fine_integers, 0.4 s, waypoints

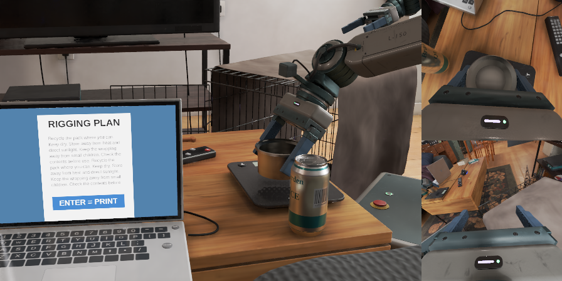R 406 -334 220, 54 75 -38, 77 -62 -13, 110. L 276 503 68, 34 48 -81, 82 -57 1, 95. Camera -125 1355 407, 51 -80 -31, -84 -54 1
40593,-33379,21953,-20396,-8724,-12775,11000,27630,50343,6837,-24311,-12738,-7961,9477

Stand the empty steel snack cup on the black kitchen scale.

40625,-33310,21923,-20409,-8728,-12754,11000,26678,49277,6037,-24470,-12507,-8000,8600
